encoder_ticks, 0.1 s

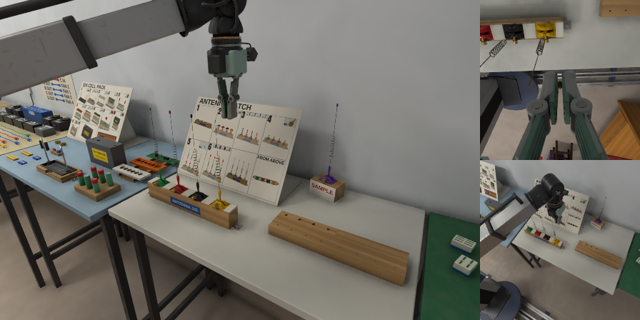R joints -60 105 151 151 0 -105 150, 419 637 313, 0 0 -100, 100 0 0, 4. Torso joints 652. Base. Camera 796 122 476, -51 76 -41, 83 55 -2
1366,3244,151,151,2046,855,3754,4,652,0,0,2048

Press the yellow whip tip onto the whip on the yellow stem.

1347,3262,143,143,2048,834,3773,0,652,0,0,2048
